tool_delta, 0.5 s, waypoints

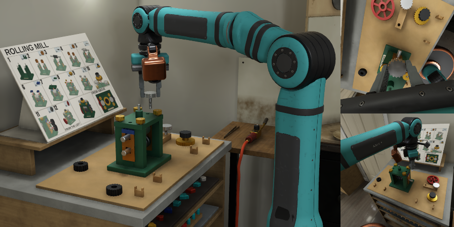R -63 364 1558, 0 100 0, 99 0 13, 38. Camera 576, 0 27 96, 100 0 0

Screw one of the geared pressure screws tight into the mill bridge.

R462488495500500456490
